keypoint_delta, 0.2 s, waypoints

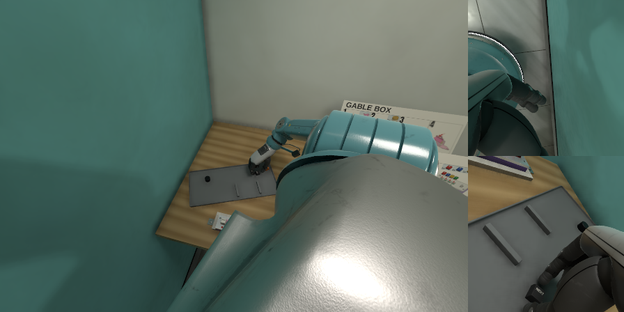R 102 674 521, 0 100 0, -95 0 -32, 16, tips 15 25 125, 15 68 126, 7 44 74. L -285 717 -184, -38 24 89, -12 -97 21, 96, tips 15 12 123, 21 -106 124, 4 -106 125. Base. Head -58 48. Camera 696, 0 74 67, 100 0 0

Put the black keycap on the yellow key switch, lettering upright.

R499502500505501501497501498t500500499i500500500m500500500 E501500
